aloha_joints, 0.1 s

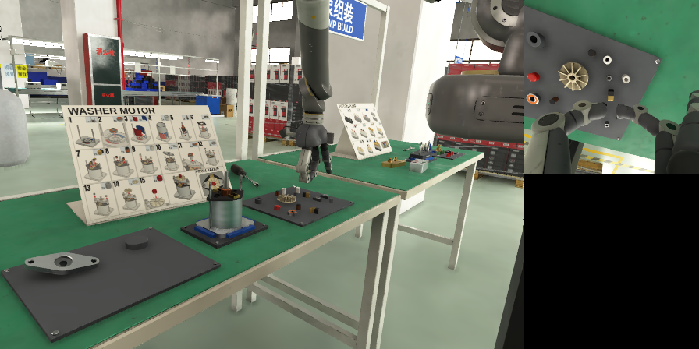R joints 11 59 -36 105 46 43 -2, 456 -339 53, 0 0 -100, -5 -100 0, 13, tips 0 -19 158, 30 125 157, 0 17 160, -30 125 157. Torso joints 879. Base. Camera 184 688 328, 37 -90 -24, -92 -39 5
[0.200, 1.027, -0.633, 1.832, 0.806, 0.752, -0.038, 0.08, 0.000, -0.019, 0.158, 0.030, 0.125, 0.157, 0.000, 0.017, 0.160, -0.030, 0.125, 0.157, 0.879, 0.000, 0.000, 0.000]

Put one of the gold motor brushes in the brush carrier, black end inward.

[0.210, 1.041, -0.619, 1.829, 0.829, 0.732, -0.045, 0.08, 0.000, -0.019, 0.158, 0.030, 0.125, 0.157, 0.000, 0.017, 0.161, -0.030, 0.125, 0.157, 0.879, 0.000, 0.000, 0.000]
